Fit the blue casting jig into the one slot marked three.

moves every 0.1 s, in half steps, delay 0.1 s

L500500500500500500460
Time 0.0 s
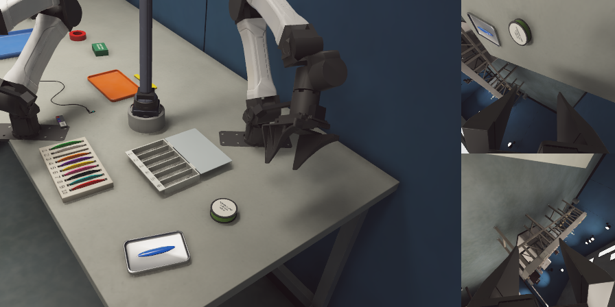C538 R388635407510561421577446467075 L541636416493573432590534528075

L497498497500504500460
L493496491501510498460
L486494481503520495500
L475492470503532495500
L463490456504544493500
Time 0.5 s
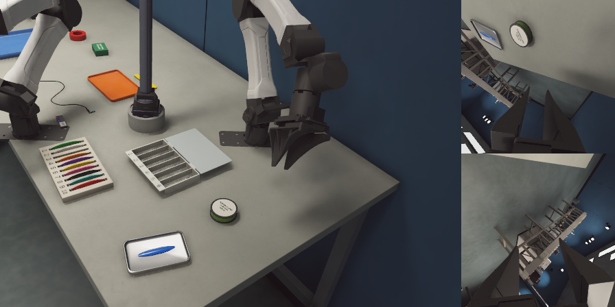C538 R388635407510561421577446467075 L539636413488574434593532520031

L452490445506556490500
L439496436506564490500
L430504434506568490500
L422514436504570493500
L416520438504570493500
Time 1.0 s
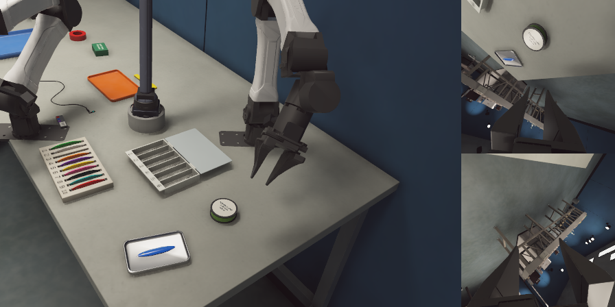C538 R388635407510561421577446467075 L525635398464578449593524472031

L409528442502570493500
L402536444501570496500
L398544454501566498500
L396548460500564500500
L403546471500556500500
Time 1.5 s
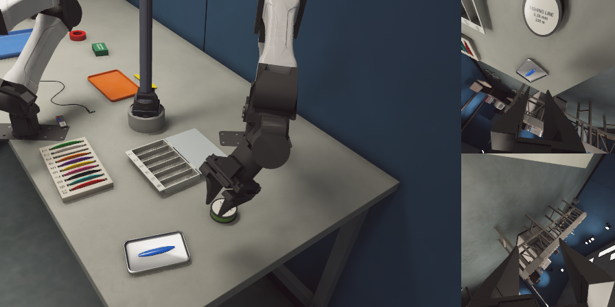C538 R388635407510561421577446467075 L499644383443580479558520421031

L418542481500546500500
L437536489500534500500
L457526493500522500500
L474516497500514500500
hold
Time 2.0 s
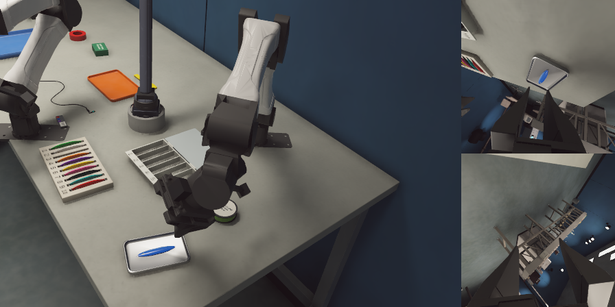C538 R388635407510561421577446467075 L486651379440579493536519409031

L496504499
hold
hold
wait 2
L492508502501502498500
L487516499502504493500
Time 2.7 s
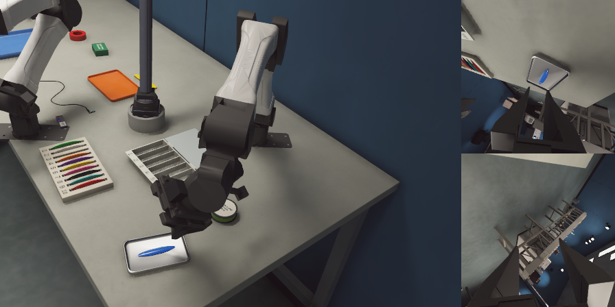C538 R388635407510561421578446467075 L485651379440579494534519408031

L480524495501508487500
L477530492500510484500
L478530494500508485500
L484526494499504490500
L488520495
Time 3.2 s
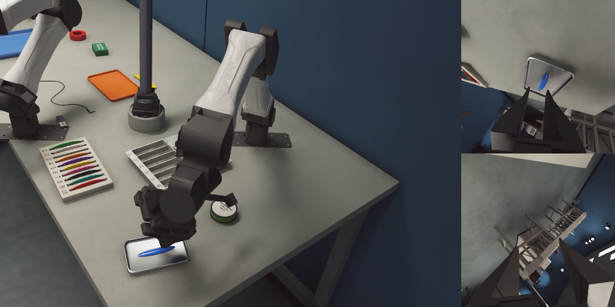C538 R388635407510561421577446467075 L480657378448585497531516406031

L493514496
L495508497
hold
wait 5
L498508499
L498510499
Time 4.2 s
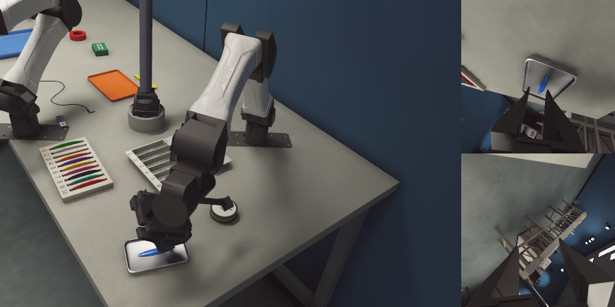C538 R388635407510561421577446467075 L479659378449586497530515406031

L498514501502500499500
L499518502
L497518505
L497514503
hold
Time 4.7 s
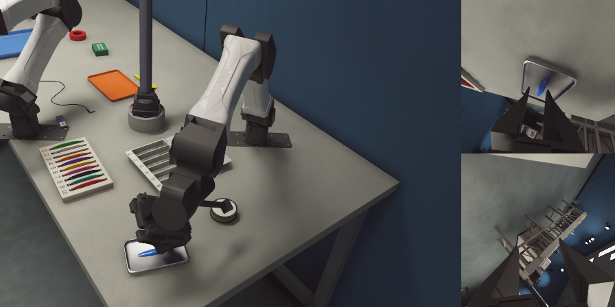C538 R388635407510561421577446467075 L479660378449586497530515406031

L498508501502500499500
L501506502502500499497
hold
L497506503502502499497
hold
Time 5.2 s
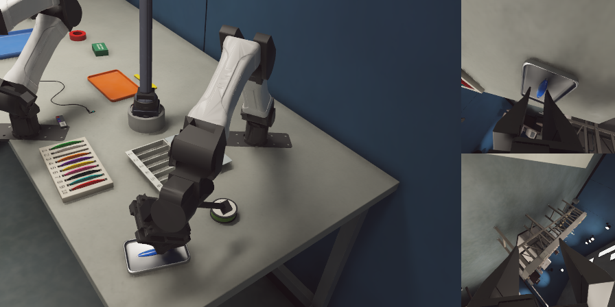C538 R388635407510561421577446467075 L479661378449586498531516406028

L498504501502500499497
hold
L500504500500500500497
L500512500
L497520503
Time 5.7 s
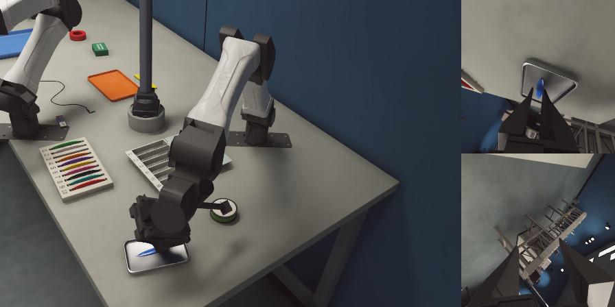C538 R388635407510561421577446467075 L479661377449586498531516406019

hold
L501516502502500499497
hold
L499516502502502499497
hold
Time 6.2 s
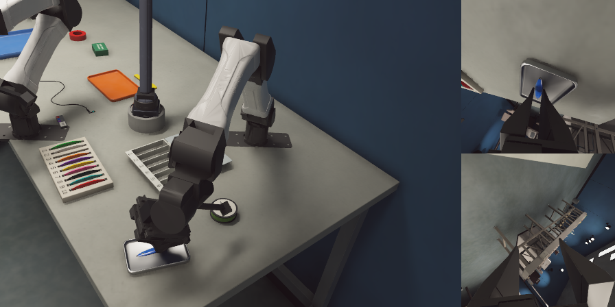C538 R388635407510561421577446467075 L479662377449586498531516406016

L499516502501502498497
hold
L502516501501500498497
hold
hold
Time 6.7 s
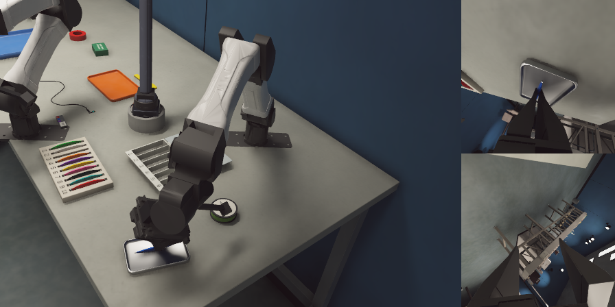C538 R388635407510561421578446467075 L478662377448586498530516406005

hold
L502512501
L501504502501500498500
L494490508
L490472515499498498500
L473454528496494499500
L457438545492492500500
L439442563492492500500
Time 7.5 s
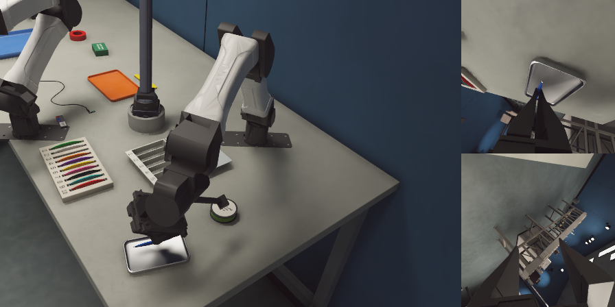C538 R388635407510561421578446467075 L476659381450586497532516407005

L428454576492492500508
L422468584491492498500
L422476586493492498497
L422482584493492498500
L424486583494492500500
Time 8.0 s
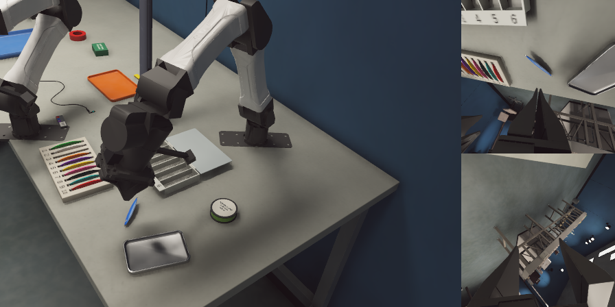C538 R388635407510561421577446467075 L458648399451586489538510408000

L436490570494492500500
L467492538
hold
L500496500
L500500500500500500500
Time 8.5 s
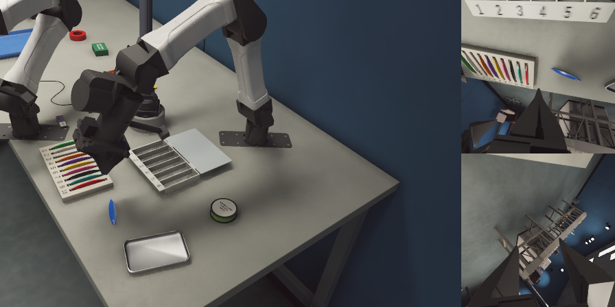C538 R388635407510561421577446467075 L446647413452587484542507409000

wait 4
L502500499501494498530
L504502499503488495500
L506504498504478491500
L506508500505468488500
L507512504508456483500
L510512506507448479500
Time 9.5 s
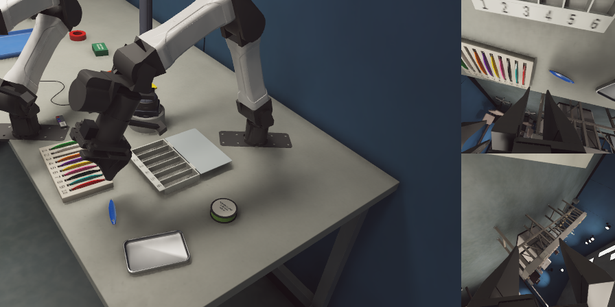C538 R388635407510561421577446467075 L447647413459589480554506416030

L511512503504442478500
L511510501500438479500
L510508499495438481500
L510504497491438482500
L509502495484438481500
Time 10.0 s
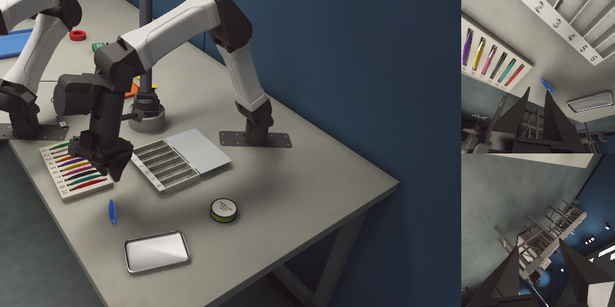C538 R388635407510561421577446467075 L450650414488594469588496453030

L508500492479440483500
L507498490475444486500
L507496488472448489500
L505494486473456491500
L503494489476464494500
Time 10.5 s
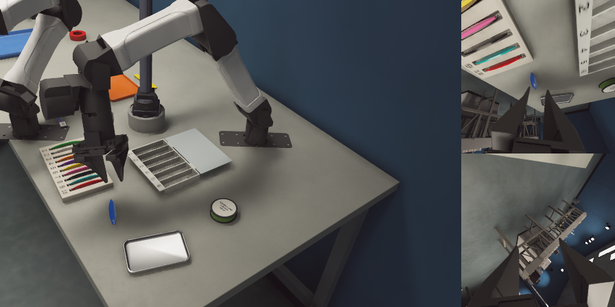C538 R388635407510561421577446467075 L452649411522585453598480508030

L502496491482474497500
L500498494489484497500
L499498496493492498500
L499500498
hold
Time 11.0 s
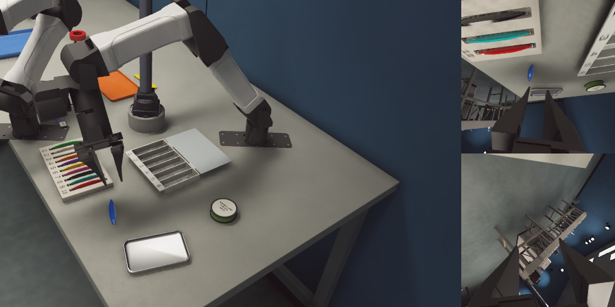C538 R388635407510561421578446467075 L452648409532579448594479526030

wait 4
L501508496502500499500
L503518489506500500500
L502530483511500501500
L503538474513500503500
L503538472511500503500
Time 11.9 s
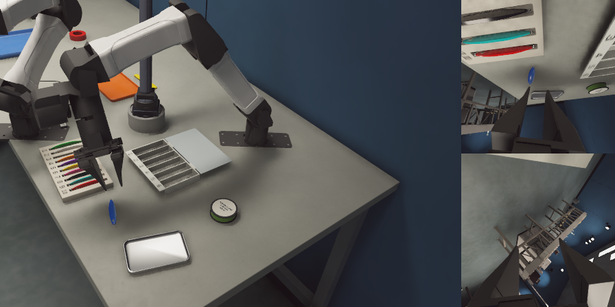C538 R388635407510561421577446467075 L453652407531582451594479525030

L502532477509500502500
L500522485
L497516490
hold
hold
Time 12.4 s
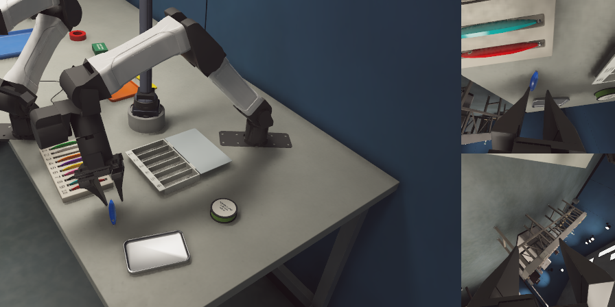C538 R388635407510561421578446467075 L453657403530584455595479524030

L499506498
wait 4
L501510498
L501512498
L503518497
L503520497502502501500
L501520498
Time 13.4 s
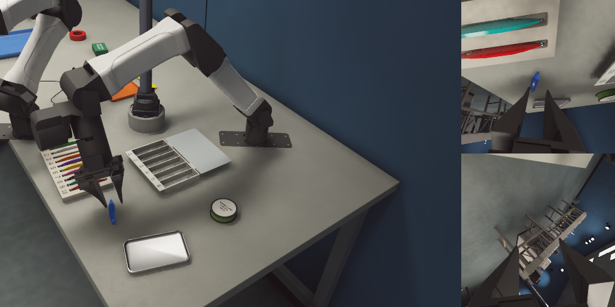C538 R388635407510561421577446467075 L453658402530584455595479524030

L501514498502502499497
L499506498500500500496
L499504498
L501504498500500500497
L499504498
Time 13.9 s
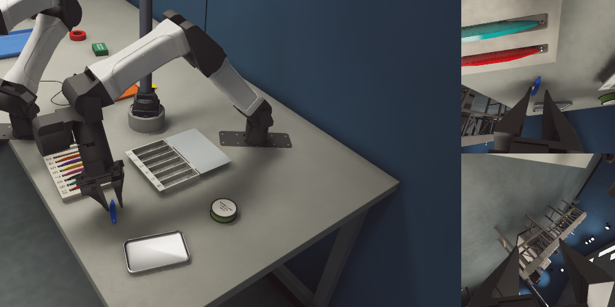C538 R388635407510561421577446467075 L454660402530584455595479524026

L501504498500500500497
L501504498
L502512499500500500497
L503518497
L502516499
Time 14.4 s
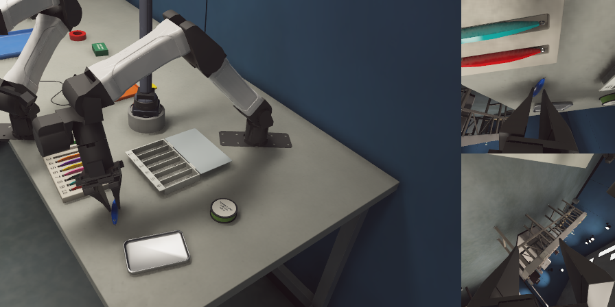C538 R388635407510561421577446467075 L453661402529584455595480523017

L502516499502500499497
hold
L504514499502500499497
hold
L502516501501500498497
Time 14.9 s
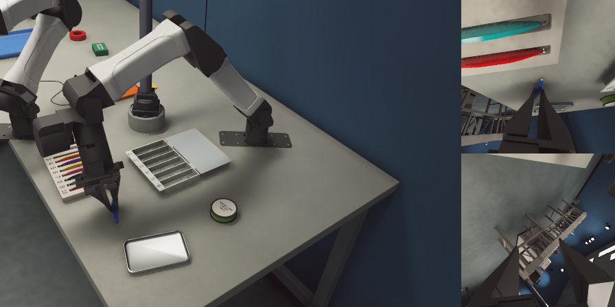C538 R388635407510561421577446467075 L453661402529585455595480523011

hold
L504514499502498499497
hold
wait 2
L502508499
L502502499501500498508
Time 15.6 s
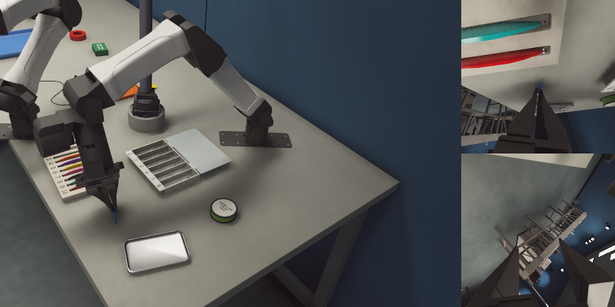C538 R388635407510561421577446467075 L453661402529585455595480523005

L499488502502504499500
L497470503501510502500
L491454511501518504500
L481440520500528506500
L469440531500534508500
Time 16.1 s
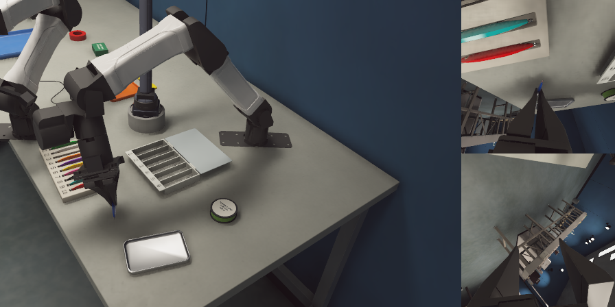C538 R388635407510561421577446467075 L452656403525585454597480514005

L464450541500540508500
L459464547502540506500
L456472552502542506500
L452478553502542508500
L451480555500540508500
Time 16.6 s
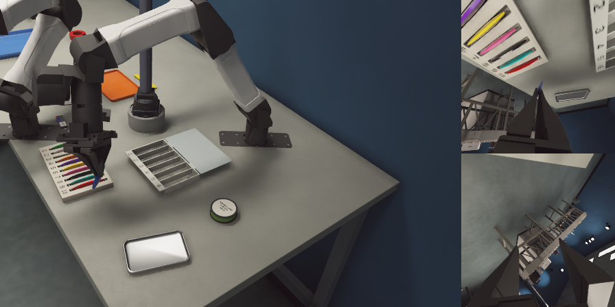C538 R388635407510561421578446467075 L443647414504587450597485481005

L448484554500540508500
L449486556500540508500
L453490555500542508500
L453494557500542508500
L455498554502542508500
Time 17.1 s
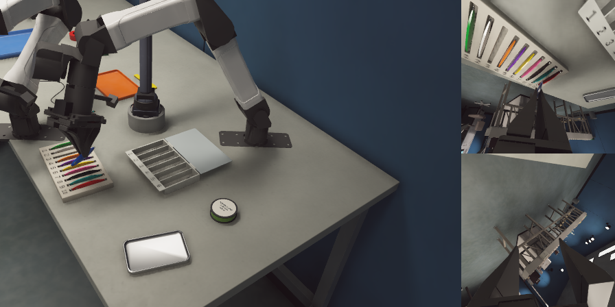C538 R388635407510561421577446467075 L431645428482587454585491448005

L456502550502540508500
L457506547500540508500
L459508547501540510500
L465510539501538510500
L471510531500532508500
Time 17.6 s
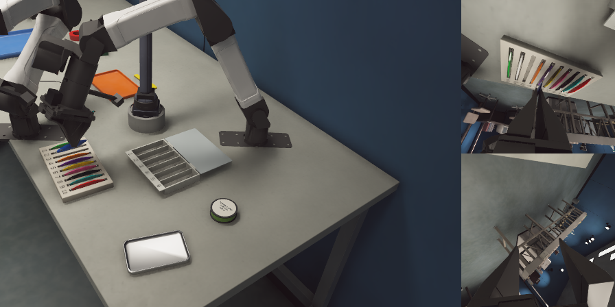C538 R388635407510561421577446467075 L421648440463586465563496423005

L481510520500524506500
L487504512499516504500
L493502506
hold
L496496501501502502500
